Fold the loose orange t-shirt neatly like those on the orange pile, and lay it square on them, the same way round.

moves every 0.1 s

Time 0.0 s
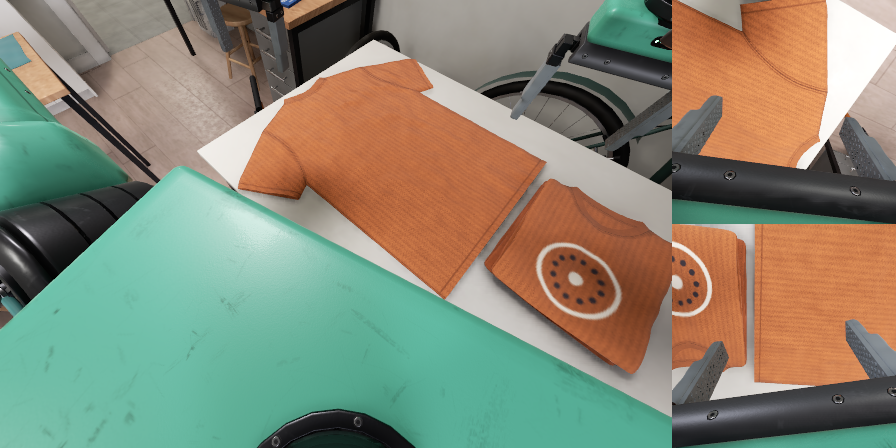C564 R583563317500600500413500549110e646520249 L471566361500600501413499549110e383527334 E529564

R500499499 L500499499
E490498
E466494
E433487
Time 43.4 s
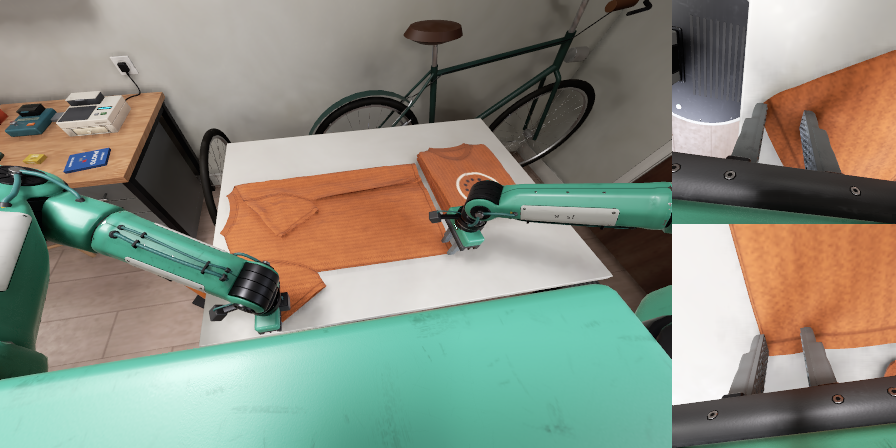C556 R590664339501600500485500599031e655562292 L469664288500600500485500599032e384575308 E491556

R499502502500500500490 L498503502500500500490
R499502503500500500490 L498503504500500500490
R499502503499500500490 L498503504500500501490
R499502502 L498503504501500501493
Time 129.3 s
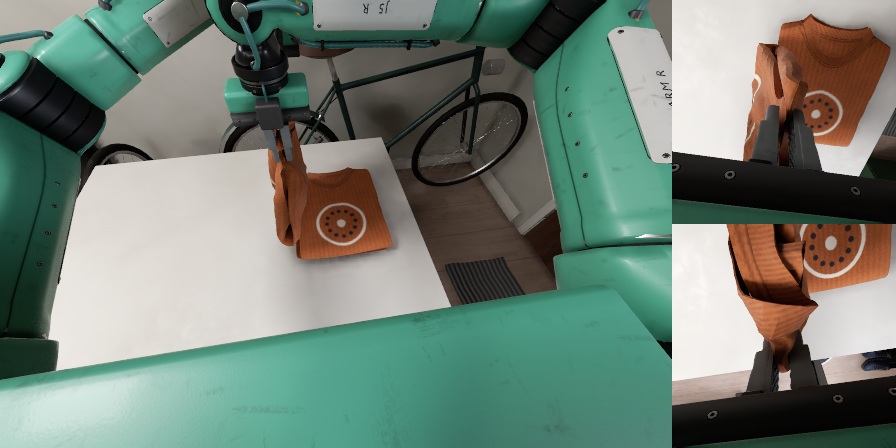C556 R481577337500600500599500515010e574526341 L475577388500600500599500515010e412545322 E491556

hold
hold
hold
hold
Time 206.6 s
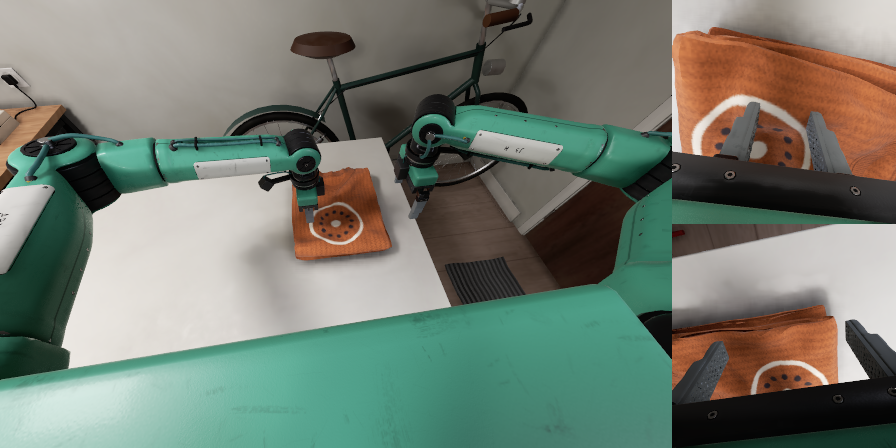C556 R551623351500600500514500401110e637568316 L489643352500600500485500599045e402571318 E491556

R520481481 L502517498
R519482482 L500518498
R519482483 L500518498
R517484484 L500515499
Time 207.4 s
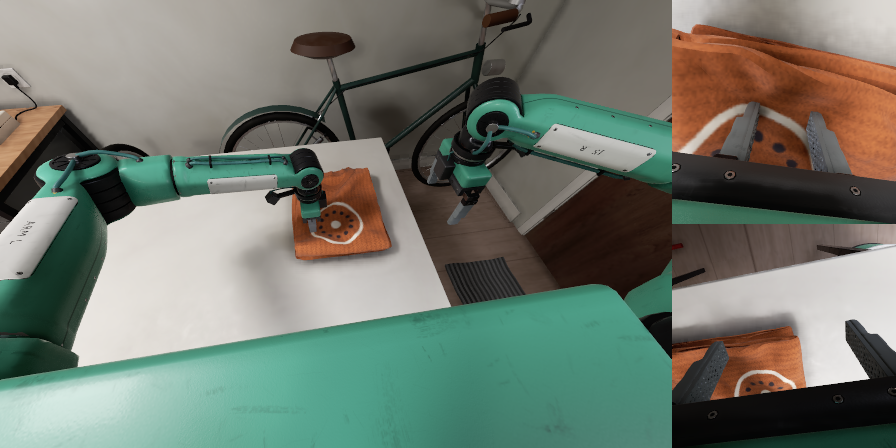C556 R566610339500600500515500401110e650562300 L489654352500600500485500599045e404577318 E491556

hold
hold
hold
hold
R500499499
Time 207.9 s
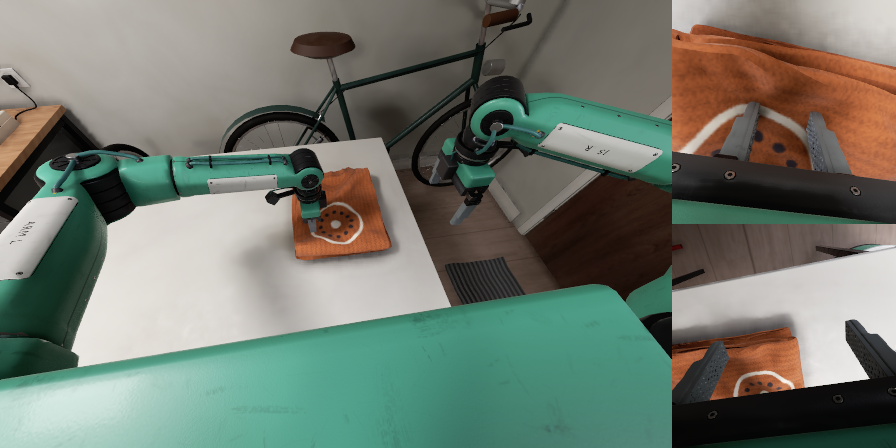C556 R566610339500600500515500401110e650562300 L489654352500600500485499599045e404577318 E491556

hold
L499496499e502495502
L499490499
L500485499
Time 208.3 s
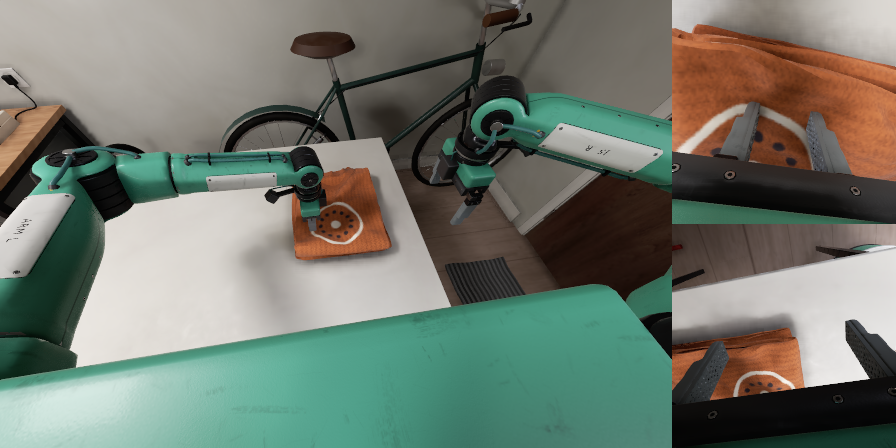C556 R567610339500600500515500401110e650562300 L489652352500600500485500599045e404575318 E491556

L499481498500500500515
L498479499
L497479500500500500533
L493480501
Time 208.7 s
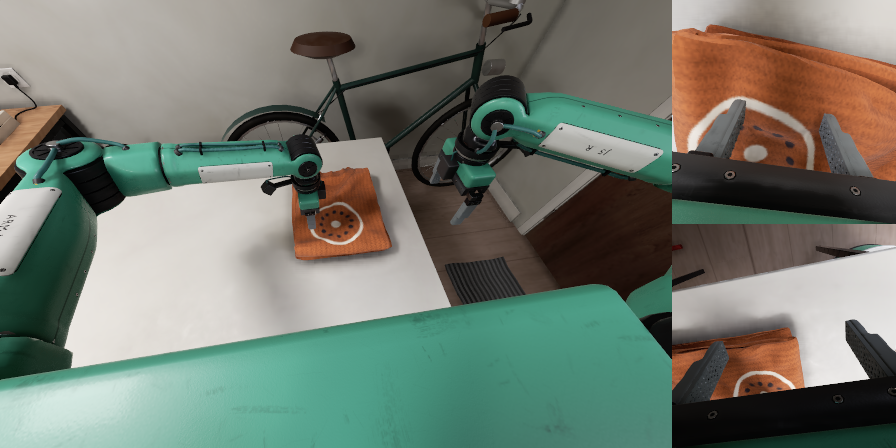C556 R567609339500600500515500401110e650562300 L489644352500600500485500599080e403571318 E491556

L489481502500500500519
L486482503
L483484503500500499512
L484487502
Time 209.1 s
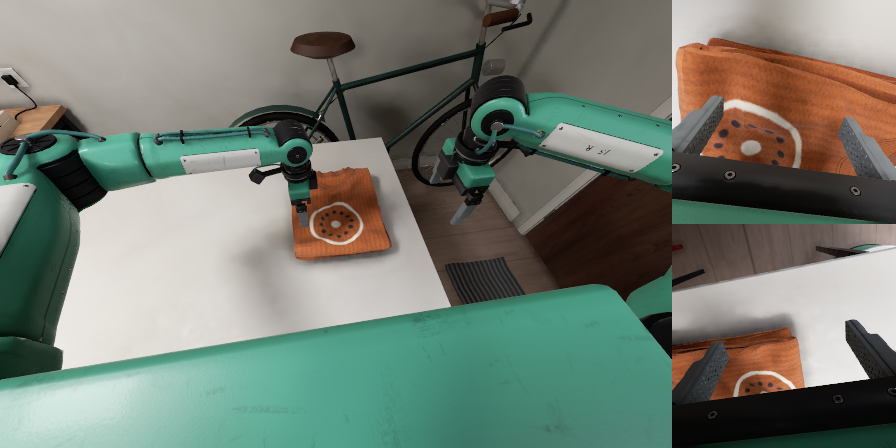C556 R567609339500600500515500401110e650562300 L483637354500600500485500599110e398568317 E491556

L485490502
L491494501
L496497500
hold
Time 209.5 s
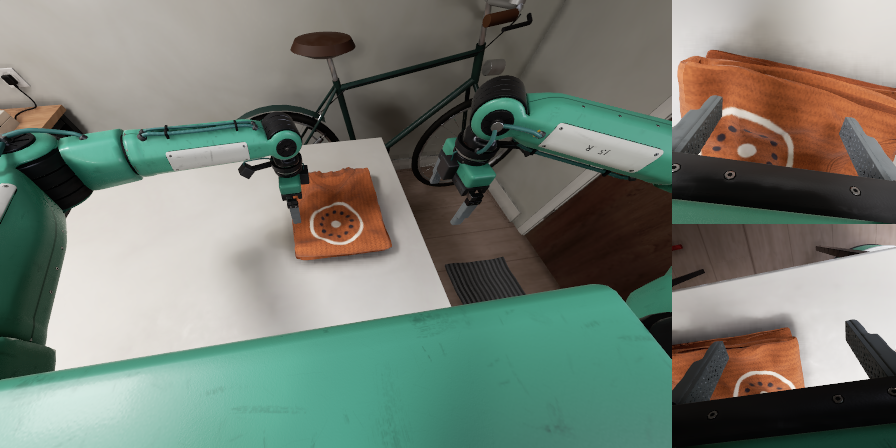C556 R567609339500600500515500401110e651562299 L479634355500600500485500599110e395566315 E491556

hold
L492496494e494496497
L484492488e485493492
L478488483500500500500e479492488
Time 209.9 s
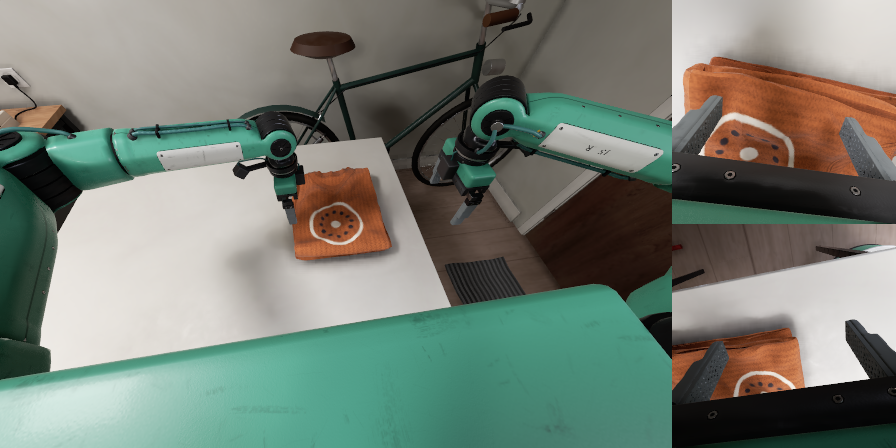C556 R567610339500600500515500401110e650562299 L476632353500600500485500599110e391564313 E491556

L474486481
L471485479
L468484477
L466482475
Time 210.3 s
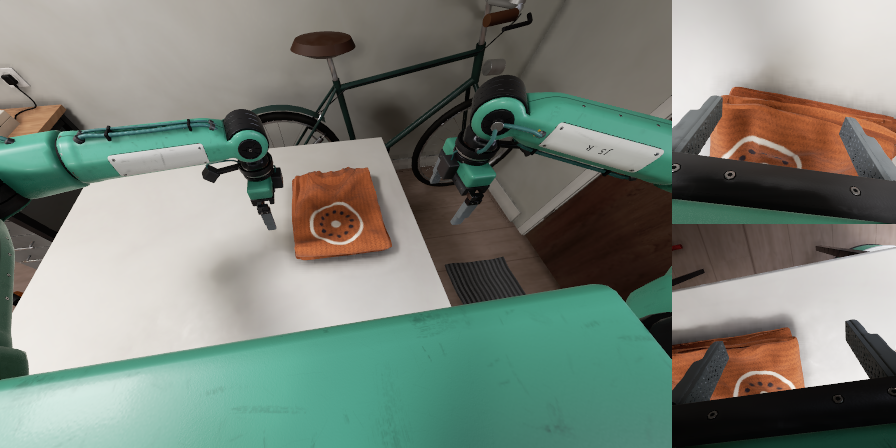C556 R567609339500600500515500401110e651562299 L464626344500600501485500599110e379561305 E491556

L465482474
L464482473e469489469
L465482474e471489467
L466482475e474490467
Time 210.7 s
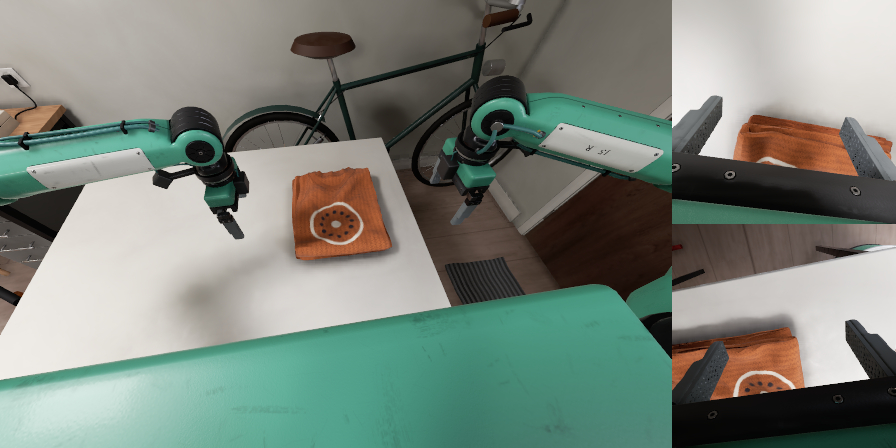C556 R567609339500600500515500401110e651562300 L449618334500600501485499599110e365556291 E491556

L468483476
L470484478
L473487480
L478488483
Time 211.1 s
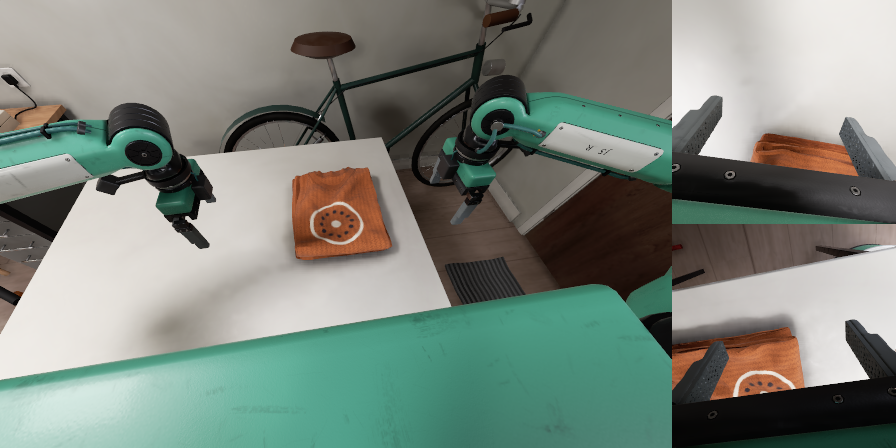C556 R567609339500600500515500401110e651562300 L436612325500600501485499599110e355554276 E491556

L482490487
R500499499 L489494492
hold
hold
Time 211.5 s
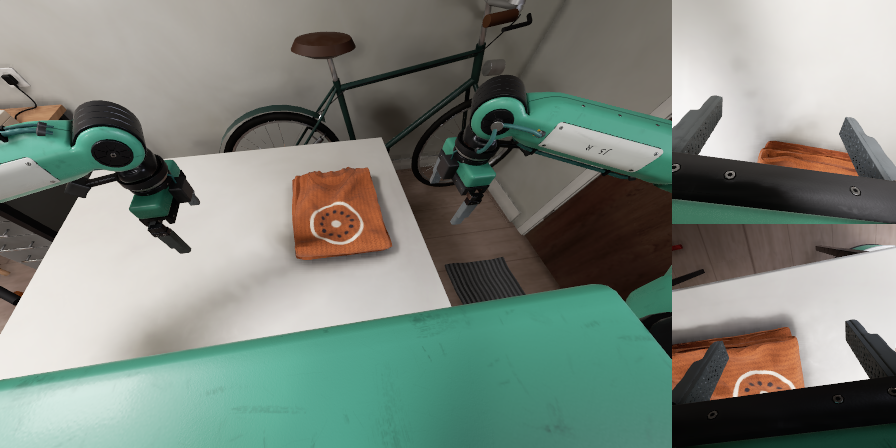C556 R567609339500600500515500401110e651562300 L430609321500600501485499599110e352553270 E491556

hold
hold
hold
hold
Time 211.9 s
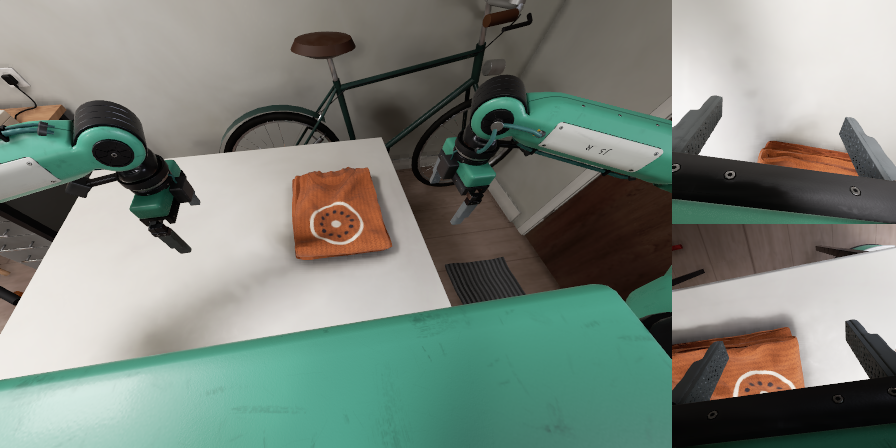C556 R567609339500600500515500401110e651562300 L431609321500600500485500599110e352553270 E491556

hold
hold
hold
hold
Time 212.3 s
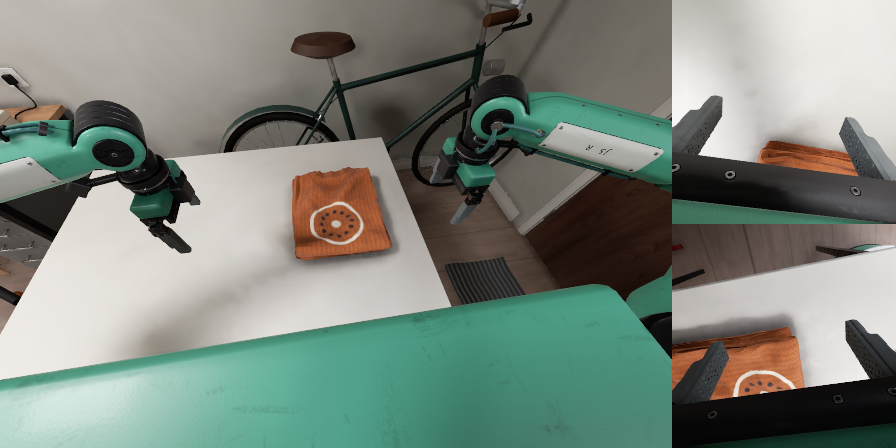C556 R567609339500600500515500401110e651562300 L431609321500600500485500599110e352553270 E491556

done
